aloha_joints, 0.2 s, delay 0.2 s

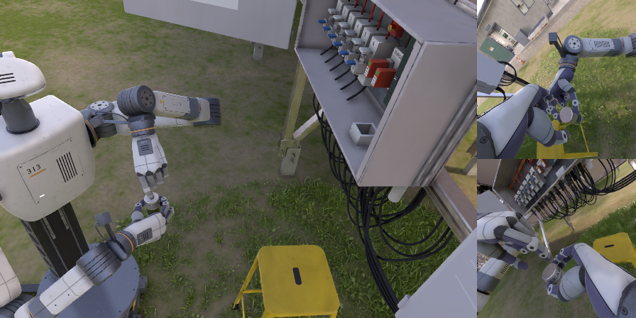R joints 46 12 -31 105 94 -71 47, 425 98 1082, -68 68 -26, 71 71 0, 34, tips 15 22 124, 24 71 125, 6 71 125, -10 43 56, -22 42 50. L joints 95 42 -51 126 88 -100 43, 413 107 1137, 5 7 -100, -79 61 0, 38, tips 15 -10 124, 15 -83 125, 6 -44 75, -10 -40 66, -21 -39 60. Torso joints 624. Base. Camera 914 -275 1796, -39 63 -67, 81 58 8
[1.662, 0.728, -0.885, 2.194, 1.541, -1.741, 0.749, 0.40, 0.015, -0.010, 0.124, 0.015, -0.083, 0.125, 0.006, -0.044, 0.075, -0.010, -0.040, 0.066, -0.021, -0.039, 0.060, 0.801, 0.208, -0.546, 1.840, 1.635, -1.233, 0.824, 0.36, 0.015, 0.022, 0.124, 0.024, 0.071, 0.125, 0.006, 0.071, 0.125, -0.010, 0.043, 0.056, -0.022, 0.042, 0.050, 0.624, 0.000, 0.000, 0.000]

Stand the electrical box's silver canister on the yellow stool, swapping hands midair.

[1.606, 0.735, -0.915, 2.228, 1.479, -1.705, 0.755, 0.40, 0.015, -0.010, 0.124, 0.015, -0.083, 0.125, 0.006, -0.044, 0.075, -0.010, -0.040, 0.066, -0.021, -0.039, 0.060, 0.801, 0.208, -0.546, 1.840, 1.635, -1.233, 0.824, 0.20, 0.016, 0.039, 0.120, 0.023, 0.062, 0.123, 0.006, 0.064, 0.123, -0.010, 0.044, 0.055, -0.022, 0.042, 0.050, 0.624, 0.000, 0.000, 0.000]
